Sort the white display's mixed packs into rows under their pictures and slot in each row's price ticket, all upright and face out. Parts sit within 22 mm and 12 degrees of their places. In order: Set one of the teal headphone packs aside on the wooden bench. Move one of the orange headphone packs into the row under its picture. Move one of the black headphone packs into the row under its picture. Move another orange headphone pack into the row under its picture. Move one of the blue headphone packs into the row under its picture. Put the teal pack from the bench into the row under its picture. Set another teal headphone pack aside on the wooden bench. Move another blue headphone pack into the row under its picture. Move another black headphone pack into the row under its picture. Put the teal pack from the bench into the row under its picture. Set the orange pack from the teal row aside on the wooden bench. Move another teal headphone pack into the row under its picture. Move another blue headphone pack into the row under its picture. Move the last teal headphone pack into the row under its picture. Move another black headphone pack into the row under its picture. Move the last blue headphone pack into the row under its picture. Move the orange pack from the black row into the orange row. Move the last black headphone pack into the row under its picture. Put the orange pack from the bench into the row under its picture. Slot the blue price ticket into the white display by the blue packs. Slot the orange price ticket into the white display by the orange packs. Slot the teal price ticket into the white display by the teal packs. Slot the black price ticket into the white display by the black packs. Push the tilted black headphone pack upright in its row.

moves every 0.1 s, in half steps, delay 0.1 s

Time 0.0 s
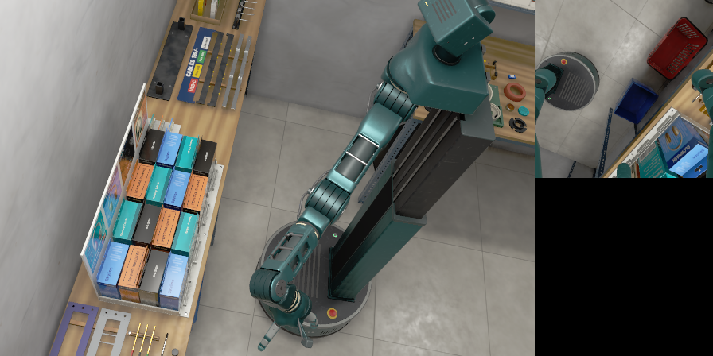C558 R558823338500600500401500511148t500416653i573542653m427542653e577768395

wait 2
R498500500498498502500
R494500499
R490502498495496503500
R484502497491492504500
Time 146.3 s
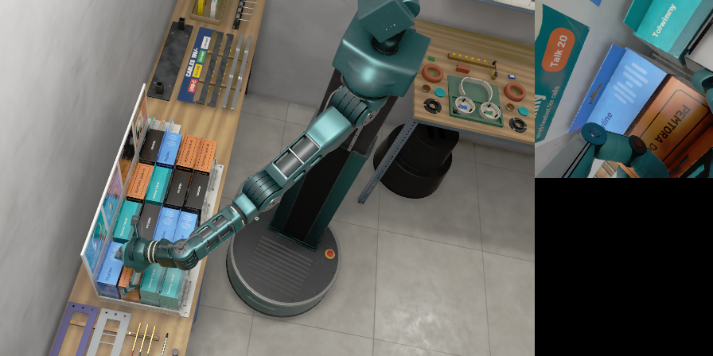C558 R449857384448585509583553486112t500526599i572542651m429541651e543800418

Ri496497501m505497501
Rt500501501i494497502m506496502
Ri492495503m508496502
Rt500501502i491495503m509495502
Ri491495503
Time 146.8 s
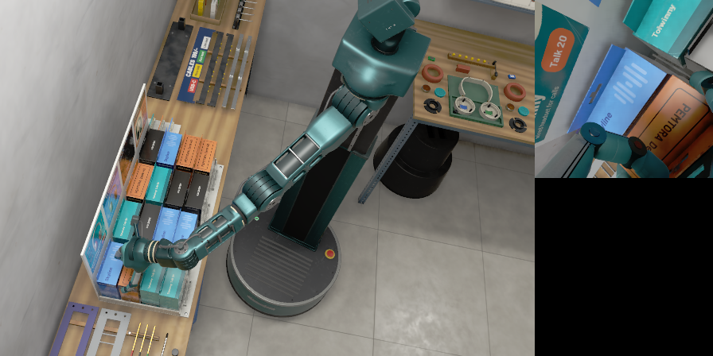C558 R449857384448585509583553486108t500527600i570540651m433539652e543800418

Ri491495503m509495502
Rt500499499i491495503
R500490500i491495503
R500474500
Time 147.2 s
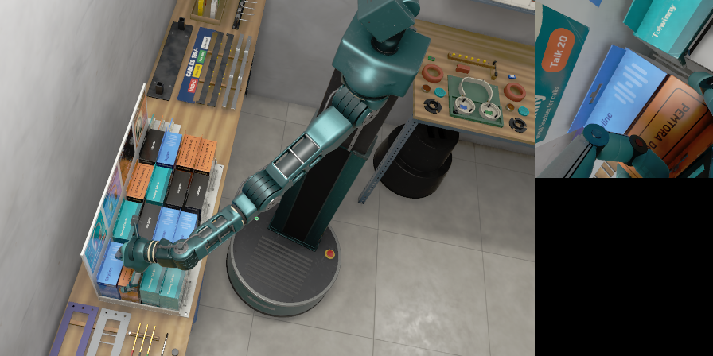C558 R449857384448585509583553486107t500527601i569540652m433539652e543800418

R500446500
R502418500
R502398500
R502392500
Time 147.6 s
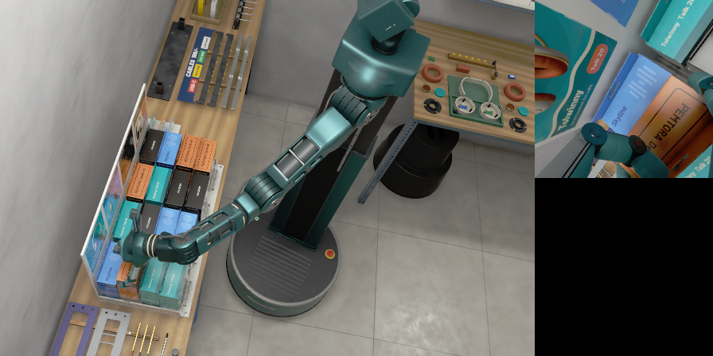C558 R449844384447585509583553486106t500527600i569540652m433539652e544804419

R500390500
R500396500
R500400500
R500402500
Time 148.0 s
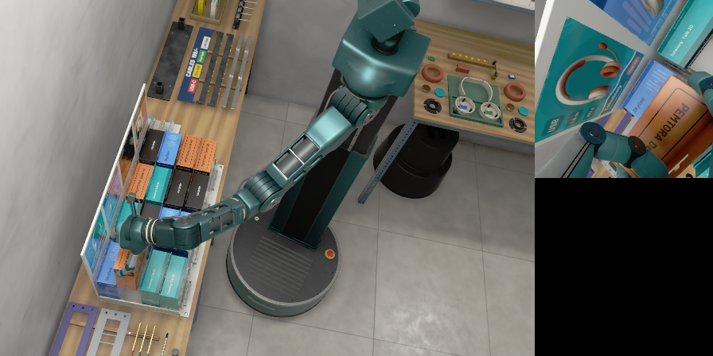C558 R449822384447585509583553486106t500527600i569540652m433539652e543801418

R500414500
R502434500
R502460500
R500482500
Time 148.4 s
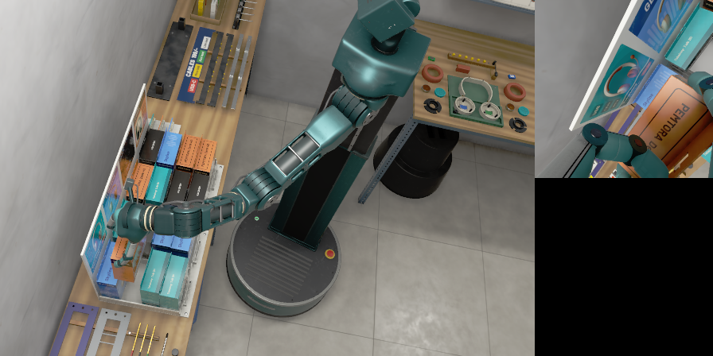C558 R449806384447585509583553486106t500527600i569540652m433539652e540794416

hold
hold
hold
R508498519500502500500
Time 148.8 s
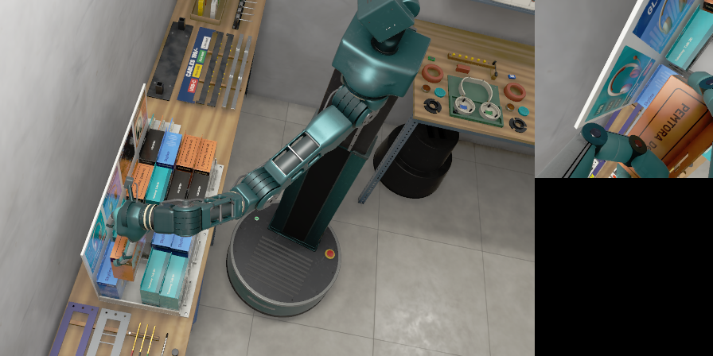C558 R449805384447585509583553486106t500527600i569540652m433539652e540793416

R515498541500506500500
R524498568500512498500
R529498588500516498500
R535500604500518500500
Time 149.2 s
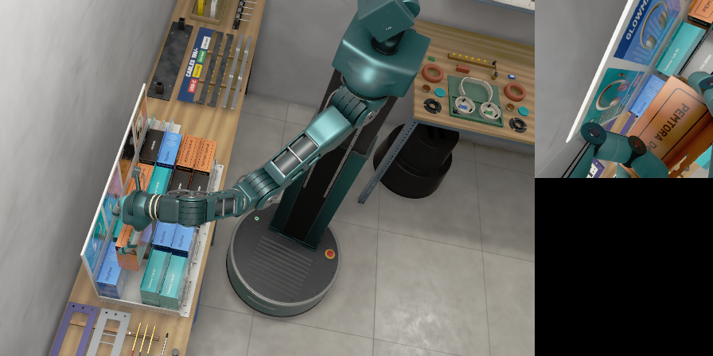C558 R453805394448585512583553481106t500527600i569540652m433539652e541798419

R537500609500518500500
R537498609502518498500
R537498609502520498500
R537500609502520500500
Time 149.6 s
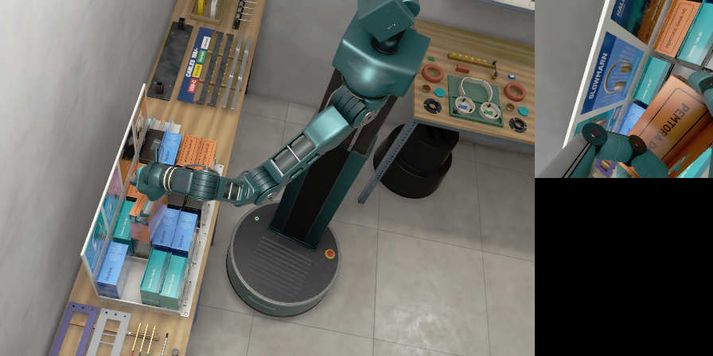C558 R460805417450585518580553471106t500527600i569540652m433539652e543809427

R537500609500520500500
R537498609500520498500
R539498609502520498500
R539500609502518498500
